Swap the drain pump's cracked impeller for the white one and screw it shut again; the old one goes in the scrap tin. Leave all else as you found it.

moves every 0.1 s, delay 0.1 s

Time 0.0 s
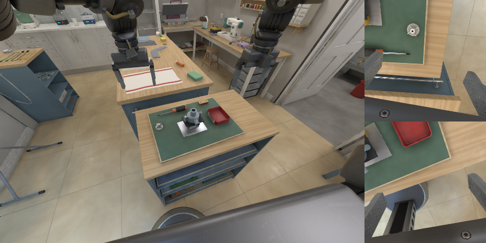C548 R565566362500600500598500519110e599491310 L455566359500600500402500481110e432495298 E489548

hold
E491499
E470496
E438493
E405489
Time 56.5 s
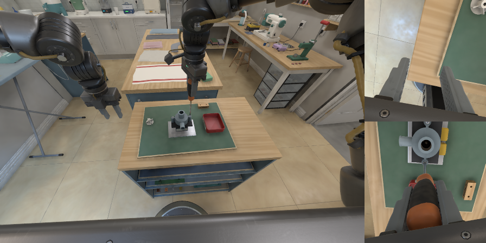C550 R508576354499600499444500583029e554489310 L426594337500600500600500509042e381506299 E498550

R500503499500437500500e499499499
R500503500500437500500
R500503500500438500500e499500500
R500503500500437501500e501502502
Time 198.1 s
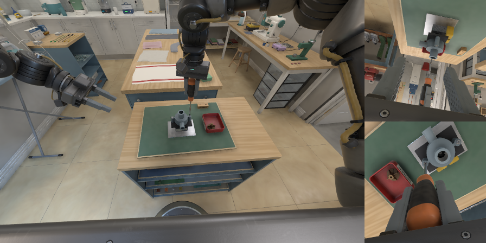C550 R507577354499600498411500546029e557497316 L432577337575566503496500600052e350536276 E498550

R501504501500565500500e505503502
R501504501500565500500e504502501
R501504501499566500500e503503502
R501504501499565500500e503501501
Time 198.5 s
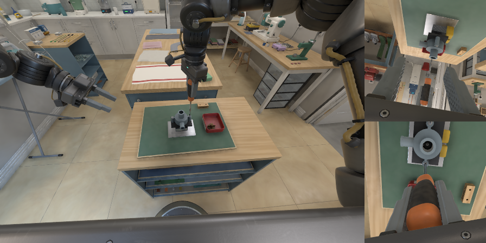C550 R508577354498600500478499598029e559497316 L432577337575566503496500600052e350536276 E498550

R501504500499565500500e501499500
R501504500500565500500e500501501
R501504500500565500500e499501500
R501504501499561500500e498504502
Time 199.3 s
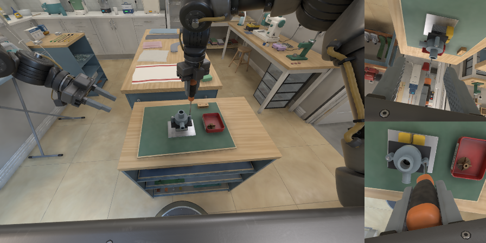C550 R508577354499600502590500545029e559497316 L432577337575566503496500600052e350535276 E498550

hold
R500499500
R500496500499497500500
R500495500500477500500
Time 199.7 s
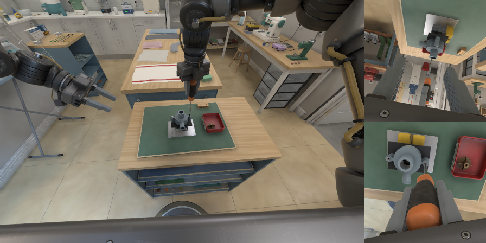C550 R508576354499600502589500545029e559497316 L432577337575566503496500600052e350535276 E498550

R500497500500454500500
R499498499500440500500e496488492
R499499499500436500500
R500499500500436500500
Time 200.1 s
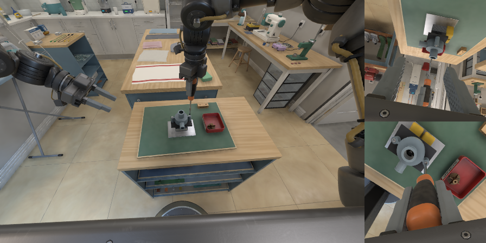C550 R507576354498600501538500593029e557493313 L432577337575566503496500600052e350535276 E498550

R500500500500437500500e493488490
R500500500500437500500
R500500499500436500500
R500500498500436500500e494494494
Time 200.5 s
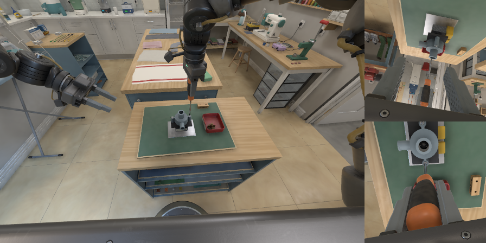C550 R507576354498600499454500589029e554489309 L432577337575566503496500600052e350535276 E498550

R500499499501437500500e496497497
R500500499500436500500e498500500
R501500500500436500500e497500500
R501500499500436500500e497500499
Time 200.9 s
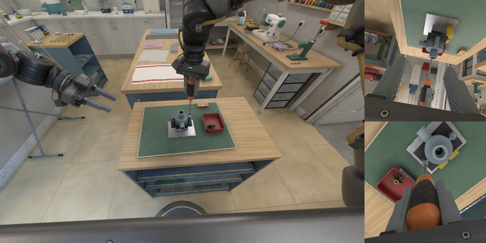C550 R507576353500600498403500523029e553489309 L432577337575566503496500600052e350536276 E498550

R501499499500436500500e497499498
R501499499500436500500e497500499
R501499500500436500500e498500500
R501500500500436500500
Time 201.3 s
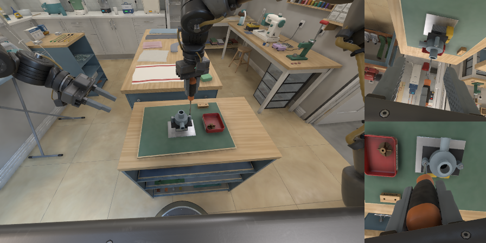C550 R508576353501600498419500441029e552488308 L432577337575566503496500600052e350535276 E498550

R501500500500436500500e498498499
R501500500500437500500e501500501
R501500500500436500500e502501502
R501500500499436500500e500499499
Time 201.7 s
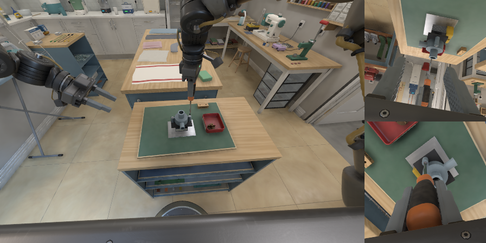C550 R508576353502600500493500400029e552488308 L432577337575566503496500600052e350536276 E498550

R501500500500440500500e501499499
R500503500500460500500
R500506500500482500500
R500506500
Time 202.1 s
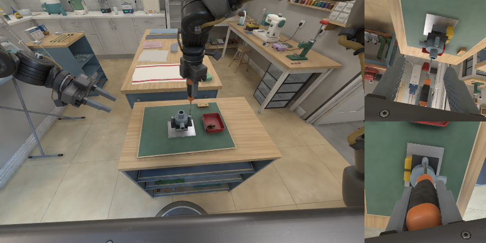C550 R508577354502600501548500412029e552488308 L432577337575566503496500600052e350535276 E498550

hold
hold
hold
R500504500499524500500
R500504499500548500500
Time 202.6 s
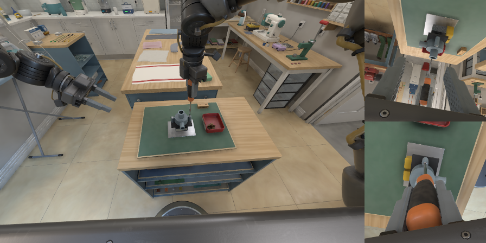C550 R508577354502600501547500412029e552488309 L432577337575566503496500600052e350536276 E498550

R499504500500563500500
R499504500500565501500
R499504501499565501500
R500504501500565501500
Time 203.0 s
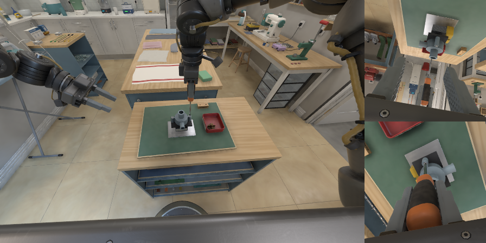C550 R508577353503600500468501405029e553493313 L432577337575566503496500600052e350536276 E498550

R500504501500565501500e508513510
R500504500500565501500e508509507
R500504501500565501500e506505504
R500504501500565500500e506504503
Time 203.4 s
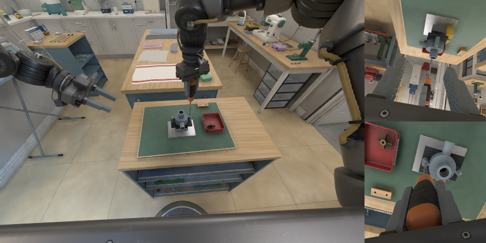C550 R508577354501600498407500463029e555496315 L432577337575566503496500600052e350536276 E498550

R500504501500565500500e505503503
R500504501500563500500e506503503
R500504501500550500500e504502501
R500500501500489500500e499500500
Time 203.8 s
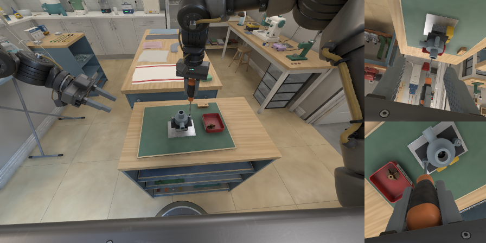C550 R507577354499600498409500542029e557497316 L432577337575566503496500600052e350536276 E498550

hold
hold
R500500500
hold
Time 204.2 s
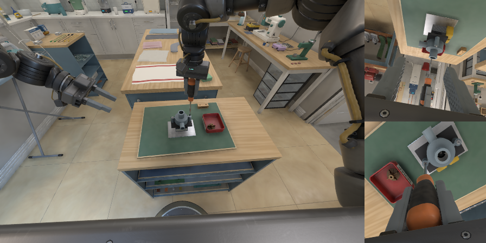C550 R507577354500600497403500526029e556497315 L432577337575566503496500600052e350536276 E498550

hold
R501500500500503500500
R501499500501505501500
R501497499
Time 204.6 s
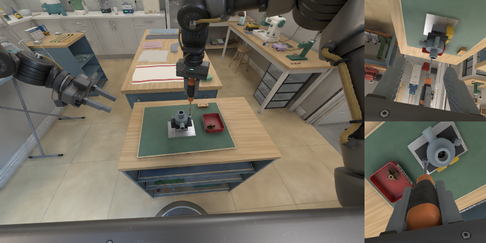C550 R508577354499600498404500528029e557497316 L432577337575566503496500600052e350536276 E498550

R501494500
R500490500
R500487499
R500480499e493486490
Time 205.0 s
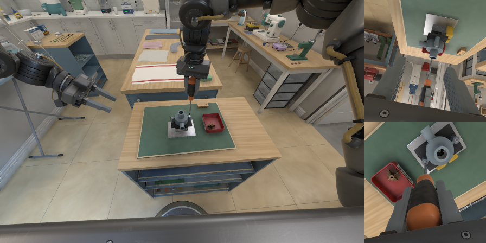C550 R508575353499600499404499530029e557495315 L432577337575566503496500600052e350536276 E498550

R498474498500499501500e497483487 L503499499
R492472489501496508500e516485489 L513498497
R485479479502493516500 L526497494
R480498471503490522500 L540496492
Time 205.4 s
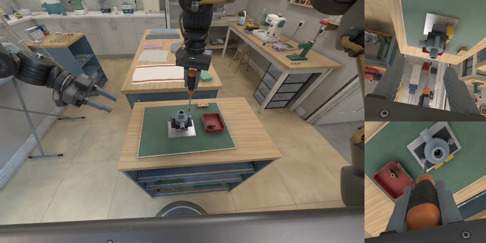C550 R506565351493600499404493526029e564490311 L435577336575566503496500600052e352536278 E498550

R477517467503488526500 L549494491
R477531467503488526500 L552494490
R477535469502489525500 L551494490e518493524
R477534469502489524500 L550495489e520493526
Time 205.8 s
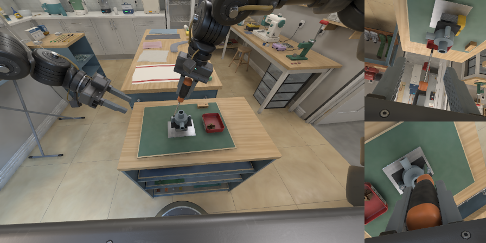C550 R496572339461592501408461511029e584504317 L453574332575566503496500600052e356534286 E498550

R478531469502490523500 L549495489e523491527
R483523474502492519500 L549494489
R487517480502494515500 L548494490
R493508489501496509500 L539495492
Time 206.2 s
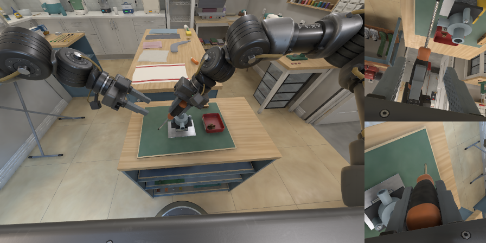C550 R489583328438578497422438499029e594521322 L473572328575566503496500600052e366531297 E498550

L526497494
L513498497
hold
hold
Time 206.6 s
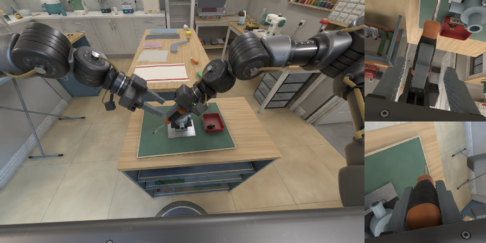C550 R488584326434575496425433496029e595523322 L482571326575566503496500600052e371530301 E498550

hold
hold
R500500500 L507507500
L514514499501501501500
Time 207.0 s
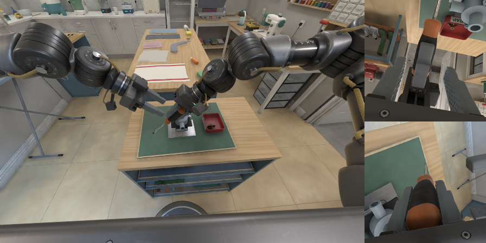C550 R488584326434575496425434496029e595523322 L482571326575566503496500600052e372530302 E498550

L520519500
L521518501
L521518501
L517515500
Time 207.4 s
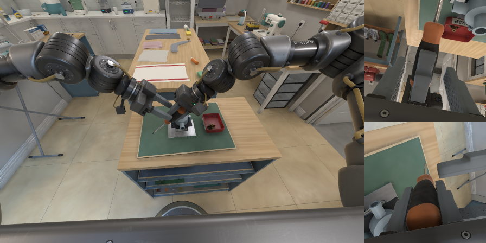C550 R488585326434575496425434496029e595523322 L490579326575567503497500600052e378534308 E498550

L510509500
L504503500
hold
L500500499500500500460
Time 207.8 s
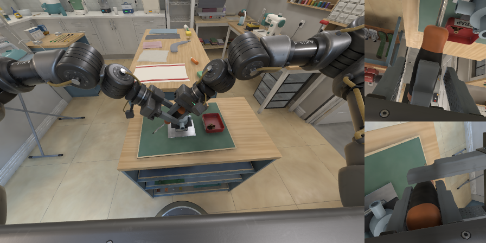C550 R488585326434575496425434496029e595523322 L494582327575567503497500600052e381535310 E498550

L500500500500500500460
L500500500500500500460
L500500500500500500466
hold
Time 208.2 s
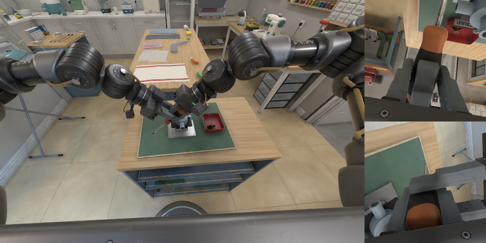C550 R488585326434575496425434496029e595524322 L494582327575567503496499600032e381535310 E498550

hold
R500500500500500500521
hold
hold
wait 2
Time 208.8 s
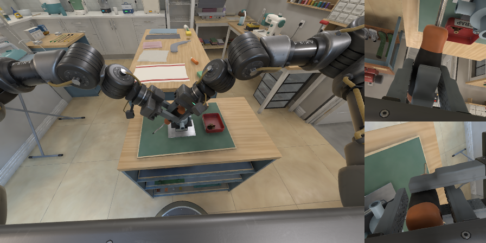C550 R488585326434575496425434496050e595524322 L494582327575567503497500600032e381535310 E498550

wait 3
R508491500
R517481501
R527470502e526481482 L500499499
R534466502
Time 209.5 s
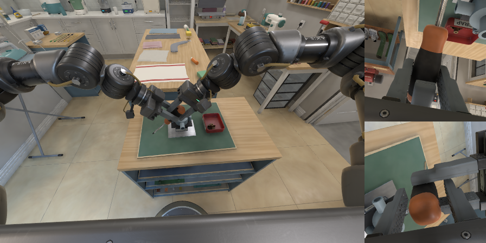C550 R493578327434575496425434496050e601520318 L494582327575566503497500600032e381535310 E498550

R541468501
R545475501
R549482502
R551488502
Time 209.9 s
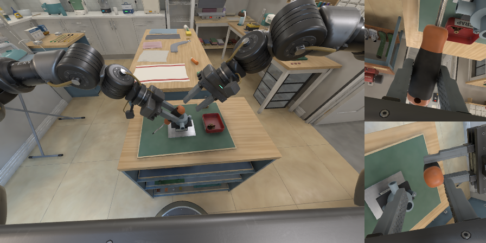C550 R510568328434575496425433496050e616517308 L494582327575566503497500600032e381535310 E498550

R552490502e538502468
R552491502e535502467
R550490501
R548491501
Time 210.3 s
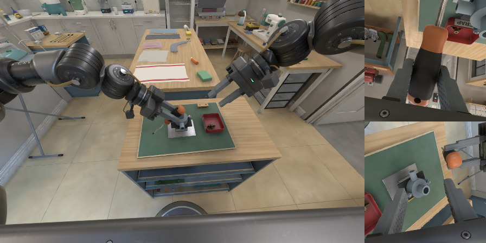C550 R531564328433575496426433496050e631518295 L494582327575567503497500600032e381535310 E498550

R539492501
R529495501
R514497501
R505499501
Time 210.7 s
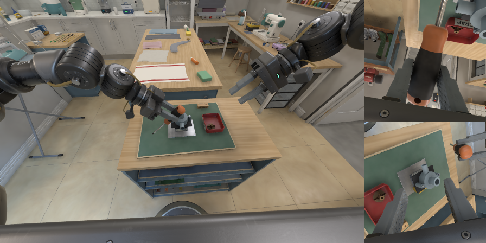C550 R543562329433574496426433496050e637520288 L494582327575567503497500600032e381535310 E498550

hold
hold
hold
B500500496
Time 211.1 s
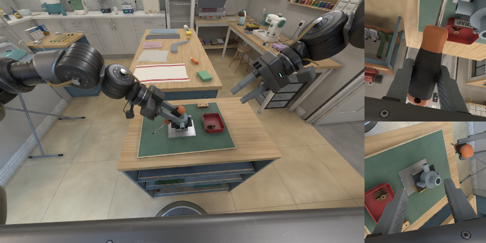C550 R543562329434575495425434496050e637520288 L494582327575567503497500600032e381535310 E498550

B500500483
B500500465
R502500499 L502500500 B500500449
L504500500500500500500 B500500439
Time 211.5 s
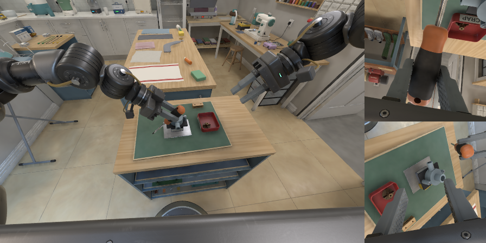C550 R543562329434575495425434496050e638520288 L494582327575566503497500600032e382535310 E498550

B500500435
B500500438
B500500448
B500500462
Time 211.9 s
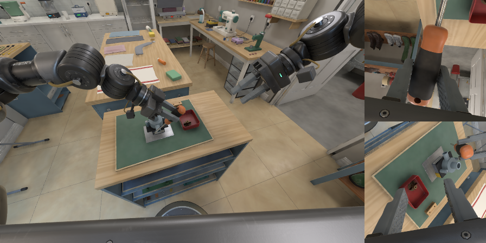C550 R543562329434575496425433496050e637520288 L494582327575566503497500600032e381536310 E498550

B500500480
L497499500
R497500501
hold
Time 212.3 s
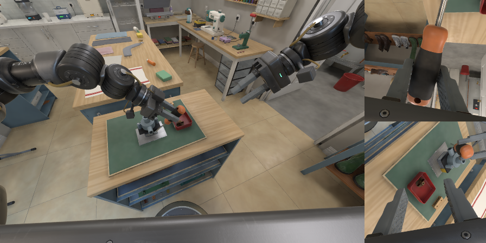C550 R543562329434575496425434496050e637520288 L494582327575566503496500600032e381536310 E498550

hold
R501500499
hold
hold
